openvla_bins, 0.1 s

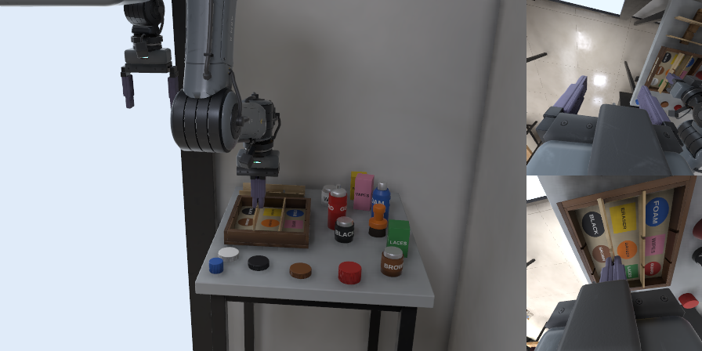R -11 61 1223, 0 93 36, 99 4 -9, 3. L -259 -169 1204, 0 94 35, 99 4 -10, 94. Base. Camera 555, 0 -94 -35

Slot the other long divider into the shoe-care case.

128 129 127 128 128 128 1 128 128 128 128 128 128 255 128 128 128
